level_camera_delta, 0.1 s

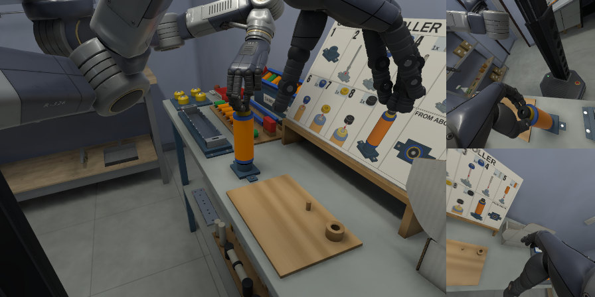R 116 105 292, 0 100 0, 100 0 -1, 96, tips 15 -12 123, 21 106 124, 4 106 125, -13 107 122, -28 104 102. L 32 219 623, 0 100 -1, 51 1 86, 28, tips 17 -24 124, 24 -67 125, 7 -67 125, -10 -40 59, -22 -40 53. Base. Camera 412, -3 48 88, 100 7 0

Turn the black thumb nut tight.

R500500500 L499500500500503500502t499500500i500500500m500499500r500500501l500500500 B500500500
